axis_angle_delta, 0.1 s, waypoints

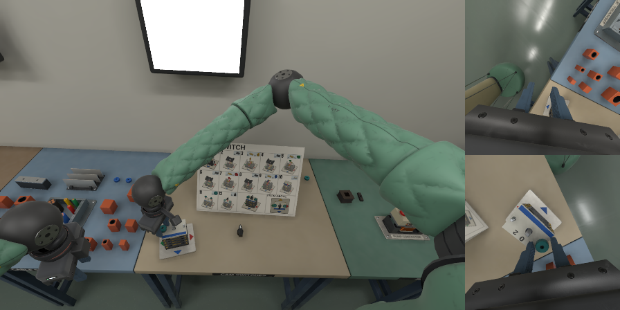R 667 10 993, 0 0 -100, -45 89 0, 33. L 648 223 1101, 0 0 -100, 87 -50 0, 33. Base. Camera 274 112 1681, 49 -54 -69, -70 -71 5

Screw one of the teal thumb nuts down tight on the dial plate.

right position: 0.0 -0.1 0.0; rotation: 0.00 0.00 1.00 51.4
left position: 0.0 0.0 0.0; rotation: -0.66 0.47 0.58 0.5
base: 0.0 0.0 0.0
